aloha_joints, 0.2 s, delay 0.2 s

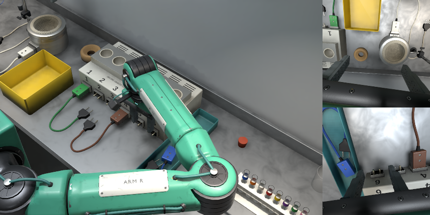R joints 94 44 -90 118 -87 92 -112, 496 -166 922, 0 -2 -100, -10 99 -2, 51. L joints 117 58 -91 102 -71 109 -134, 531 341 1120, 0 0 -100, 0 100 0, 110. Torso joints 544. Camera -23 -751 1869, 47 47 -75, 71 -70 2
[2.037, 1.019, -1.580, 1.776, -1.243, 1.896, -2.331, 1.00, 1.633, 0.766, -1.566, 2.057, -1.516, 1.608, -1.951, 0.46, 0.544]

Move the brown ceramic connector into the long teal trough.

[2.039, 1.019, -1.579, 1.777, -1.241, 1.897, -2.330, 1.00, 1.620, 0.535, -1.592, 1.993, -1.536, 1.563, -1.785, 0.46, 0.543]
